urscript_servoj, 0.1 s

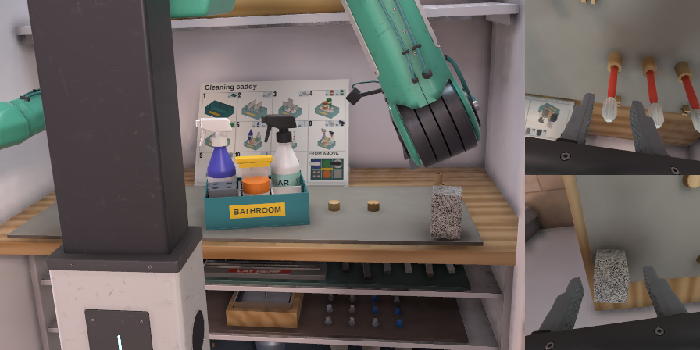R joints -16 24 5 119 15 -103 91, 357 -413 969, 1 -18 -98, 100 8 -1, 66. L joints -3 18 -17 109 9 -76 19, 504 231 944, 43 -3 -90, 6 100 0, 40. Torso joints 909. Base. Camera -858 -316 1287, 95 16 -28, 15 -99 -5
servoj([-0.2729, 0.4193, 0.0863, 2.0720, 0.2555, -1.8017, 1.5843]) # right
rq_move(101) # right
servoj([-0.0487, 0.3168, -0.2988, 1.9027, 0.1551, -1.3294, 0.3310]) # left
rq_move(163) # left
set_torso([0.909])
set_base([0.000, 0.000, 0.0000])

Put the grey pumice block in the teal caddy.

servoj([-0.2711, 0.4159, 0.1888, 2.0358, 0.2519, -1.8190, 1.6583]) # right
servoj([-0.0483, 0.3169, -0.2986, 1.9055, 0.1552, -1.3328, 0.3313]) # left
set_torso([0.907])
set_base([0.000, 0.000, -0.0001])
